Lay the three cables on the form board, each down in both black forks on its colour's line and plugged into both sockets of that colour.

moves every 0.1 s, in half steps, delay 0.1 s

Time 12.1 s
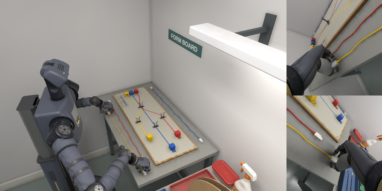C534 R491786458506599488589500546013t515527624i515566625m506543575r490540566l479539560e441717379 L417786605488596525411500455014t515473624i515434626m506457575r490460566l478461560e321745580

Rt500505500 Li500506500
Rt500504500i501494500 Lt501495500i501506500
Rt500504500 Lt501495500i501506500
Rt500501500i500498500 Lt501495498i501506498m500500499r500500499l501500499
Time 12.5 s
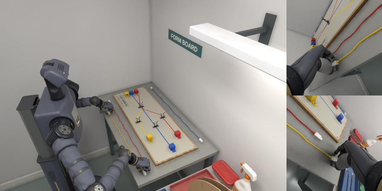C534 R491786458507599488589500546006t515532625i515562626m506543575r490540566l479539560e441717379 L417786605488596525411500455006t515468625i515438626m506457575r490460566l478461560e321745580

R500502500t501507498i501492497m500500499r500500499l500500499 Lt501489496i502512495m500500497r500500497l501500497
Rt501514495i502485494m500500497r500500497l501500497 Lt502482493i503518492
Rt502519493i503481493 Lt501484494i502515494m500500497r500500497
Ri503483493m500500497r500500497 Lt501490497i502509497m500500497r500500497l501500497
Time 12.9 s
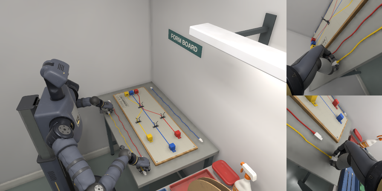C534 R491786458506599488589500546004t515533624i516560625m506544574r490540565l479539559e441717379 L417787605488596525411500455004t515467624i516440625m506456572r490460564l479461558e321745580

Rt502519493i503482493m500500497r500500497l501500497 Lt501492498i501507498m500500497
Rm500500497r500500497 Lm500500497r500500497
Rm500500497r500500497 Lm500500497r500500497l500500498
Rt502518494m500500497r500500497l500500498 Lm500500497l500500498
